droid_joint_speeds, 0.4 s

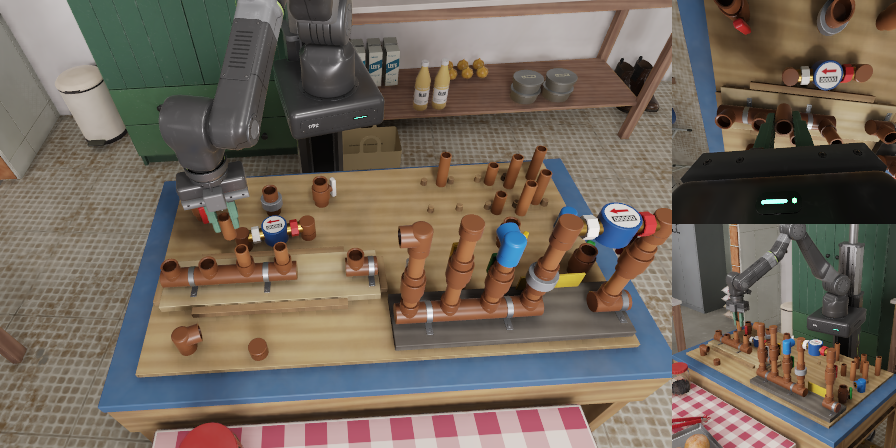R joints 26 49 70 0 61 -27, 552 -316 145, 0 1 -100, 0 100 1, 23. Torso joints 528. Base. Camera 1144 -236 763, -65 14 -75, 25 97 -3

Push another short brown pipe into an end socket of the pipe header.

[0.29, 0.33, -0.71, 0.00, 0.37, 0.09, 1.00, 0.000, 0.000, 0.000, 0.000]
